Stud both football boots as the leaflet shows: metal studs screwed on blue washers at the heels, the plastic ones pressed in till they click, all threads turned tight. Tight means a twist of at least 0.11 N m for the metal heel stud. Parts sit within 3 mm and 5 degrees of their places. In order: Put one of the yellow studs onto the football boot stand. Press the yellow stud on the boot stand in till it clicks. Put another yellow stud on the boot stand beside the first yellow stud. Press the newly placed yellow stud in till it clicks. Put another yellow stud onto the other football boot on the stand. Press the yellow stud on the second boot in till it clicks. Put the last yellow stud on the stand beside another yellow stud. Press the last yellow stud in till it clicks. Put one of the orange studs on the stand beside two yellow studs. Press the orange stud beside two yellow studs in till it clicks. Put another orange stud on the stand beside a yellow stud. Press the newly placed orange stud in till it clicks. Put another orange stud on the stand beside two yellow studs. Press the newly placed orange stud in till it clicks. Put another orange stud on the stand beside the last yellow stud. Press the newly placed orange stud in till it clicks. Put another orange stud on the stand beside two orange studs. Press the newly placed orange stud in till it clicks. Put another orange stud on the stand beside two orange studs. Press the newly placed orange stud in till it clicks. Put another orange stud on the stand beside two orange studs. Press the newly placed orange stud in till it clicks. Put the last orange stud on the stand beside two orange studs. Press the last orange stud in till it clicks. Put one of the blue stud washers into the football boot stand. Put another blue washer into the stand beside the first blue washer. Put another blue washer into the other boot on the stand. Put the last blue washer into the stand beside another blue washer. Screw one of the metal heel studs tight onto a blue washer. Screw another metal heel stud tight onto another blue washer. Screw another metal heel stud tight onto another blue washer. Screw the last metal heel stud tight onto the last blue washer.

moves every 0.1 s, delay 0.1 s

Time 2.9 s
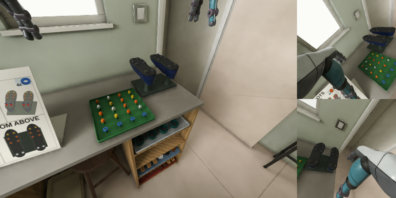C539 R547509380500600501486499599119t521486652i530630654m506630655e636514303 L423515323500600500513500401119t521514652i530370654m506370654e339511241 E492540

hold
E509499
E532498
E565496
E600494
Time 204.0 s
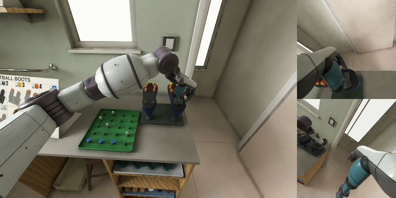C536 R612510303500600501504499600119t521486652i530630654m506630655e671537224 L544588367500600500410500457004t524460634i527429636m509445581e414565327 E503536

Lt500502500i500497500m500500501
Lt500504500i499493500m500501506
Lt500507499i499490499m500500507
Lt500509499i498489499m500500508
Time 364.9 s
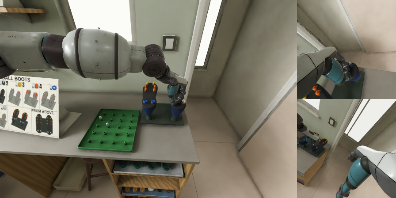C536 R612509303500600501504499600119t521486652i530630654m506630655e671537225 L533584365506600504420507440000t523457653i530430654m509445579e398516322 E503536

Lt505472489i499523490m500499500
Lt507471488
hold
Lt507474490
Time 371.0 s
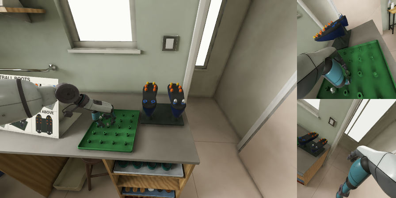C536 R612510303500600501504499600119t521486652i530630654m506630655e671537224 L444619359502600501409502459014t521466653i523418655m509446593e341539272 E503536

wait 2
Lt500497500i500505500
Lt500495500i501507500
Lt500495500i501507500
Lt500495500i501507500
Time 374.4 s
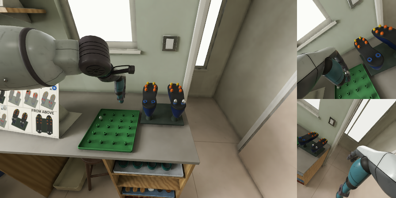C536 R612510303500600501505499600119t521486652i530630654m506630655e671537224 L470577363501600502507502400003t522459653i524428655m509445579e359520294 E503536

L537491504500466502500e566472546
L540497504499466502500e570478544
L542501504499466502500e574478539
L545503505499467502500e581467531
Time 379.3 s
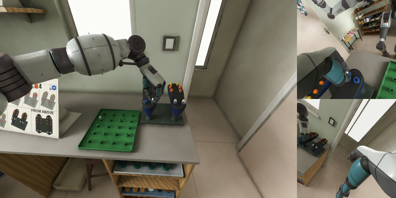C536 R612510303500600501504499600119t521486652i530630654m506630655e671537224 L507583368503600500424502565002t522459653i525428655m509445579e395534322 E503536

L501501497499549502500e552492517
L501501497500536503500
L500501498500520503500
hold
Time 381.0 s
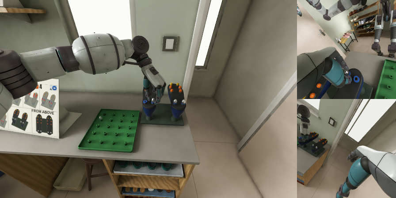C536 R612510303500600501504499600119t521486652i530630654m506630655e671537223 L507585368500600499417500556012t522465653i525423655m509445579e397531323 E503536

L499499500501454498500t499498500
L499498500501458498500i499499500m500500507e473472479
L499499500501463498500m500500506
L499498500501467498500i499500500m500501504e489467485
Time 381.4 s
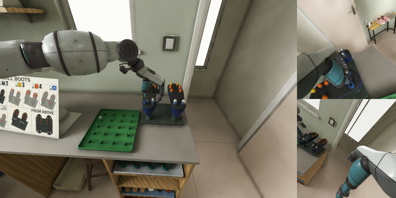C536 R612510303500600501504499600119t521486652i530630654m506630655e671537224 L506584368500600500400500499010t521464653i524421655m509446585e382521314 E503536

L500499500501469499500m500500504
L500499500502470499500
L500500499501470500500m499499502e502480495
L499500499501470500500e501498500
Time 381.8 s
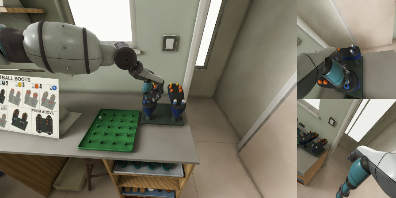C536 R612510303500600501504499600119t521486652i530630654m506630655e671537224 L506584368501600500414501449010t521464653i523421655m509446591e380508309 E503536

L499500500501469500500m500500501e501513505
L499500500501466500500e503525510
L500500500501460500500e512529516
L500499500501454500500
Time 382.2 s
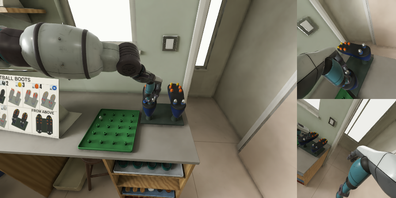C536 R612510303500600501504499600119t521486652i530630654m506630655e671537224 L505584368501600500439501421011t521464653i523421655m509446592e381512311 E503536

L501499499501450501500
L502498499501446502500e550486524
L502499498501444502500e561481524
L501499498501443502500e566479521
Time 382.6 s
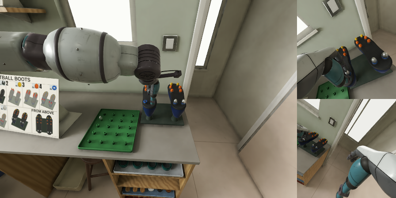C536 R612510303500600501504499600119t521486652i530630654m506630655e671537224 L505584368502600500511500401011t521464653i523421655m509446593e394515319 E503536

L502499498500442502500e569466514
L502499498500443503500e573449504
L502497499500450503500e565451498
L501497499500460503500e551464495
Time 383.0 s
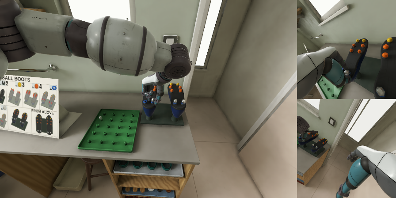C536 R612510303500600501504499600119t521486652i530630654m506630655e671537224 L505585367501600501580500440011t521464653i523421655m509446593e419501324 E503536

L500498500500476502500e531479496
hold
L499499501
hold
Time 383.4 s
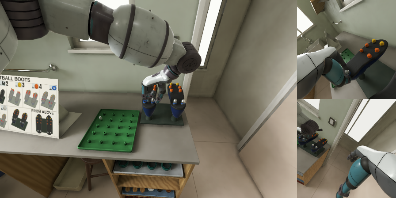C536 R612510303500600501504499600119t521486652i530630654m506630655e671537224 L505584367499600501597502474011t521464653i523421655m509446593e433492323 E503536

L501500500500500500500
hold
hold
hold
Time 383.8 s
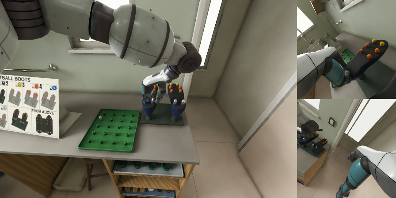C536 R612510303500600501504499600119t521486652i530630654m506630655e671537224 L505584367498600501597502474011t521464653i523421655m509446593e433492323 E503536

L499499500500506500500t500499500i500502500
L499499500500511500500t500495500i501505500
L500499500500508500500i501505500
L500500500500503500500t500495500i501505500
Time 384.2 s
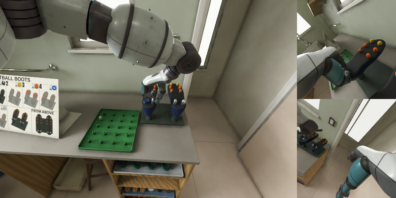C536 R612510303500600501504499600119t521486652i530630654m506630655e671537224 L505584367498600501595502469009t521463653i523422655m509446593e431491323 E503536

Lt500501500i500505500
L500500500500502500500t500496499i500504499
L500500501500513500500t501488496i502511496m500500497
L500501501500527500500t502480494i503518493m500501496e480494494
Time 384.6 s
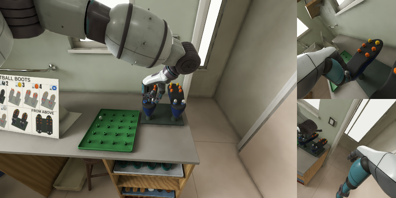C536 R612510303500600501504499600119t521486652i530630654m506630655e671537224 L505584367498600501593502463005t521461653i524426656m509446593e431491323 E503536

L499500501501541500500t503479493i504520492m500500496e466490489
L499499501501551499500m500500496
L499500502500555499500m500500496e443501485
L499500502500556499500m500500496e441507483
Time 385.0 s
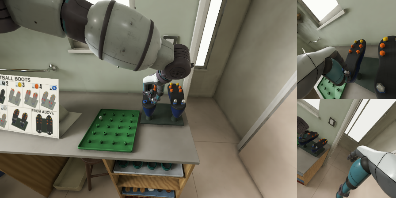C536 R612510303500600501504499600119t521486652i530630654m506630655e671537224 L505584367498600501569502427002t520458653i525427655m509446588e419489319 E503536

L500500502500555499500i502519493m500500496e439511481
L500500502500553499500
L500500502500548498500m500500496e453518484
L500500502500541498500e466508485
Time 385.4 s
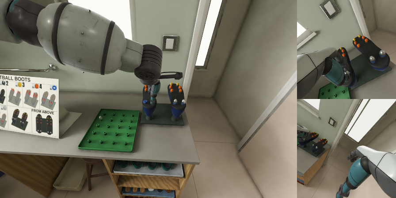C536 R612510303500600501504499600119t521486652i530630654m506630655e671537224 L505584368498600502487501401002t520459653i525428655m509446583e396492312 E503536

L500500502499537498500e477503488
L500500502499534499500t504479493m500499498
L500501501499531499500
L501501501499529498500
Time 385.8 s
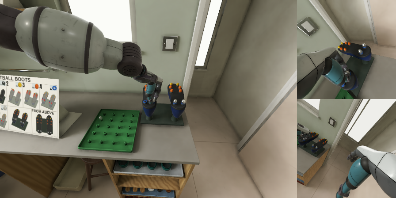C536 R612510303500600501504499600119t521486652i530630654m506630655e671537224 L506584368499600502441501419002t521459653i525428655m509446580e386495308 E503536

L501500501499529498500e484539505
L501500501499531499500e486558511
L501501501498532499500e491563513
Re500499498 L501501501498532500500
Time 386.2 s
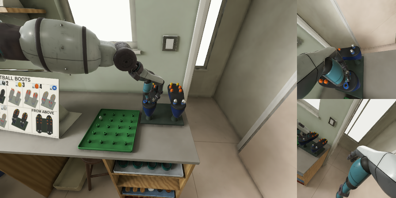C536 R612510303500600501504499600119t521486652i530630654m506630655e671537224 L506584368501600502410502457002t521459653i524428655m509445579e380509309 E503536

L501501500499534500500
L501501500499538500500
L501501500498541500500
L501501499498546501500e538522524
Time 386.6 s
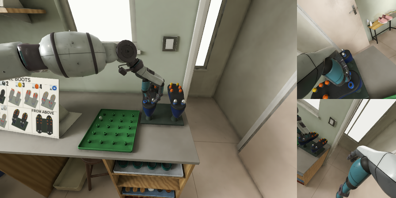C536 R612510303500600501504499600119t521486652i530630654m506630655e671537224 L506584368502600502400502498002t521458653i524427655m509445579e383526315 E503536

L502501499498552501500
L502501498499555501500e555509526
L501501498499556502500e558500523
L501501498499549502500e553491518
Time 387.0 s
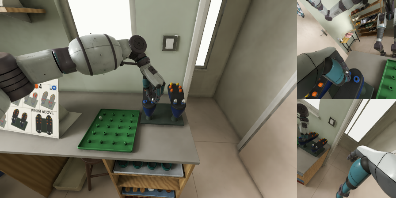C536 R612510303500600501504499600119t521486652i530630654m506630655e671537224 L506584368503600500421502562002t521458653i524427655m509445579e399534324 E503536

L501501498499540503500
L501500498499525503500
hold
hold
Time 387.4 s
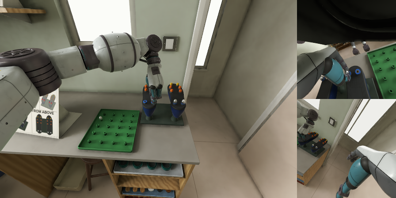C536 R612510303500600501504499600119t521486652i530630654m506630655e671537224 L507584367502600499474501597002t521459653i524428655m509445579e416533330 E503536

L500500499500500501500
hold
Lt504483495i503516494
L500501499t502493498i501507498
Lt499500500i499500500
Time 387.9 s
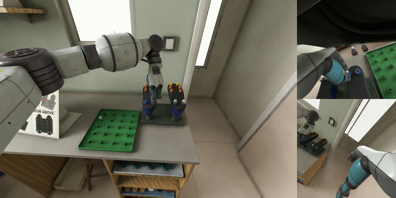C536 R612510303500600501504499600119t521486652i530630654m506630655e671537223 L507584367501600499478501598003t522459653i525428655m509445579e417532330 E503536

Lt499500500i499499500
Lt500500499i500499500
Li500499500
Lt501501500i500498500
Lt501503500i500496500
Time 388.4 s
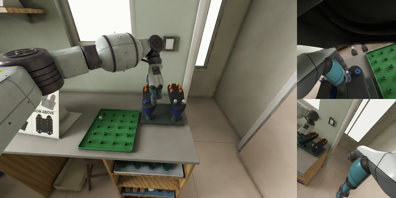C536 R612510303500600501504499600119t521486652i530630654m506630655e671537223 L507584367501600499478502598006t521461653i524426655m509445579e417532330 E503536

hold
Lt500502500i500498500
Lt499500500i500498500m500501506
Li499499500m500502509
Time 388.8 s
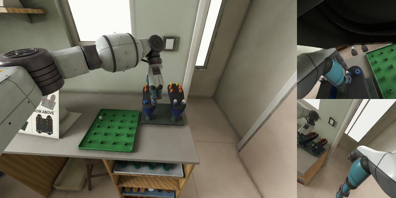C536 R612510303500600501504499600119t521486652i530630654m506630655e671537224 L507584367501600499478502598011t522464653i524422655m509445579e417533330 E503536

L500500500500499500500t500499500i499499500m500502509
L500500500500489500500m500500506e491498498
L500500501500475500500m500498505
L499499501500460500500m500500503e461498488
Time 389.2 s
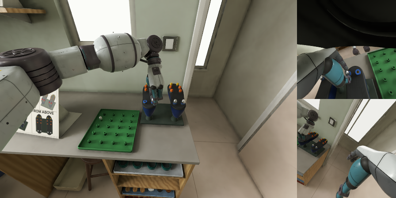C536 R612510303500600501504499600119t521486652i530630654m506630655e671537223 L507584367500600499468501595010t521463653i523421655m509447589e415532330 E503536

L498500501500449499500m500500503
L498499501501444499500e443493477
L498500501501443498500e445487474
L499499501501448498500
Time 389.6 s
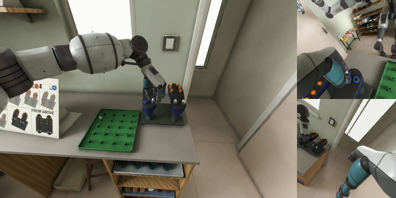C536 R612510303500600501504499600119t521486652i530630654m506630655e671537223 L507584368499600499414500551010t521463653i523421655m509446593e398530323 E503536

L499499500501453497500e463478476
L499500500501457498500
L499499500501462498500e480468481
L499499500501467498500
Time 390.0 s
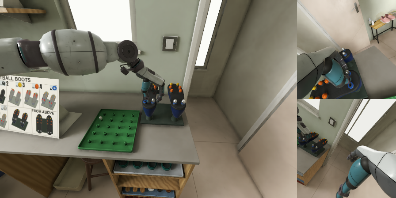C536 R612510303500600501504499600119t521486652i530630654m506630655e671537223 L506585368500600500401500487010t521463653i523421655m509446593e383521314 E503536

L499499500501470498500e495466487
L499500500501471499500
L500500499501470500500e503473493
L500500499501470500500e502493499
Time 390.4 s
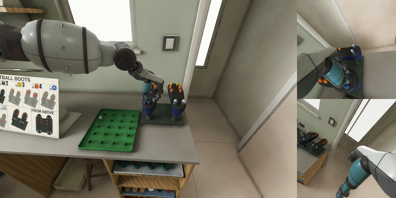C536 R612510303500600501504499600119t521486652i530630654m506630655e671537224 L506584368501600500416501446010t521463653i523421655m509446593e380507309 E503536

L500500499501470500500e501509504
L499501500501469500500e502523509
L499501500501463500500e509531515
L499500500501457501500
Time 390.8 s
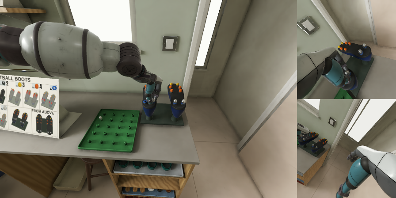C536 R612510303500600501504499600119t521486652i530630654m506630655e671537224 L505584368501600501447501415010t521463653i523421655m509446593e381509310 E503536

L501500499501451501500
L502499499501447501500
L502500498501445501500e556488524
L501500499500443502500e562483522
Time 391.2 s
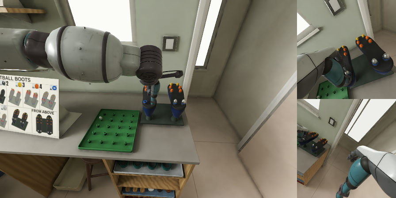C536 R612510303500600501504499600119t521486652i530630654m506630655e671537224 L505584368502600501515501401010t521463653i523421655m509446593e392513318 E503536

L501500498500442503500e568473517
L502499498500442503500e573454507
L502498498500447503500e568453500
L501497499500455502500e553467498
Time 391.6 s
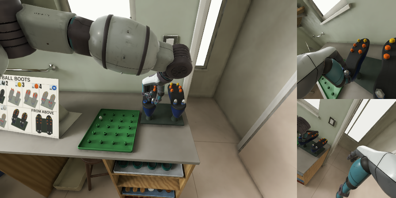C536 R612510303500600500504500600119t521486652i530630654m506630655e671537224 L505585367500600501583500443010t521463653i523421655m509446593e418502324 E503536

L500499499499469502500e535482498
L499499501499485501500
hold
L500500500500500501500
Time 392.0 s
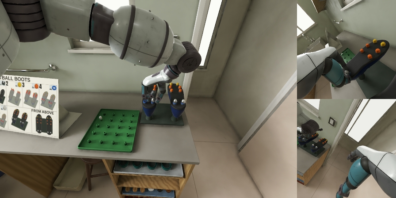C536 R612510303500600501504499600119t521486652i530630654m506630655e671537224 L505584367499600501597501477010t521463653i523421655m509446593e433493324 E503536

hold
hold
hold
hold
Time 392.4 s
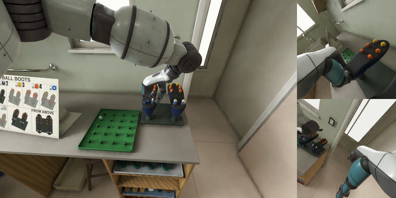C536 R612510303500600501504499600119t521486652i530630654m506630655e671537224 L505584367498600501597502477010t521463653i523421655m509446593e433493324 E503536

hold
L499500500500507500500t500498500i500503500
L500499500500513500500t500496500i501505500
L500499500500511500500i501505500
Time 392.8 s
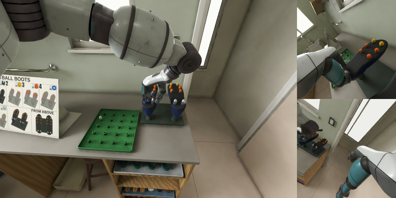C536 R612510303500600501504499600119t521486652i530630654m506630655e671537224 L505584367498600501596502473009t521463653i523421655m509446593e433493323 E503536

Lt500497500i501505500
Lt500502500i500503500
L500500500500502500500t501494499i501507498m500500499
L499501500500513500500t501485496i502514495m500500496e490494496
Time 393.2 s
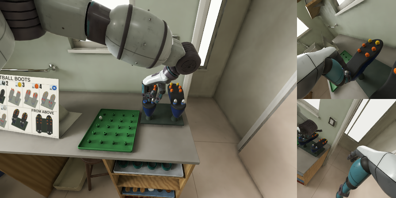C536 R612510303500600501504499600119t521486652i530630654m506630655e671537224 L505584367498600501593502464005t521461653i524426655m509446593e431492323 E503536

L499500501500527500500t502479493i503520492
L499500501500541500500m500500496e466492490
L499500502500551499500t502479494i503519493m500500496
L499500502500556499500t503480494m500500496e443500484
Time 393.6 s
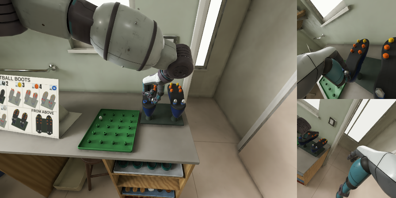C536 R612510303500600501504499600119t521486652i530630654m506630655e671537224 L505584367498600501569502428002t521459652i524428654m509446588e423490321 E503536

L499500502500556499500m500500496
L499500502500555499500m500500496e439511481
L499500502500554498500
L500500502500548498500t503479493m500500496e452516483
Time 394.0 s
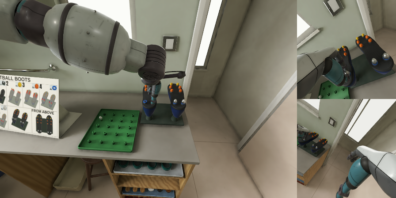C536 R612510303500600501504499600119t521486652i530630654m506630655e671537224 L505584368498600501496501400002t521459653i524428654m509446583e401492314 E503536

L500501502500541498500e467508485
L500501501500537499500e477504488
L500501501499534499500m500498498
L500501501499532499500e485511496
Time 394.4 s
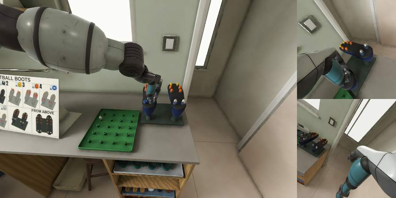C536 R612510303500600501504499600119t521486652i530630654m506630655e671537224 L506584368499600502441501419002t521459653i524428655m509446580e387495309 E503536

L500501502499530498500
L500501502499530498500e484539505
L500501501499530499500e484559510
L500501501499531499500e490563512
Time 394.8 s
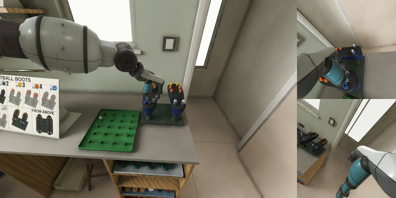C536 R612510303500600501504499600119t521486652i530630654m506630655e671537224 L506584368501600502412502452003t521459653i524428655m509444578e382503309 E503536

L500501501499532499500
L500501500499535500500
L501501500499538500500
L501502500498541500500e526525519
